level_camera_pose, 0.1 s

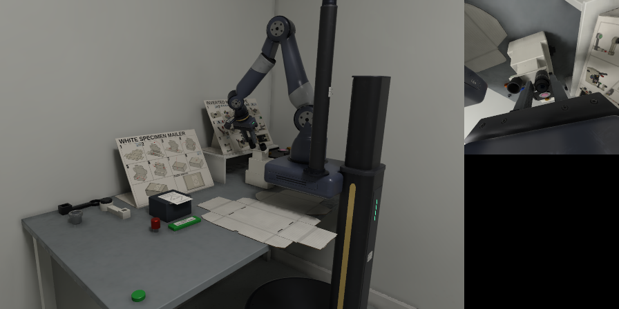R 94 273 1509, 34 86 37, -73 0 68, 36. Base. Camera 1265, 0 22 97, 100 -2 0
R523568627534586537427500568036 B500500500

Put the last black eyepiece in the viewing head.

R523567627534587537427500568036
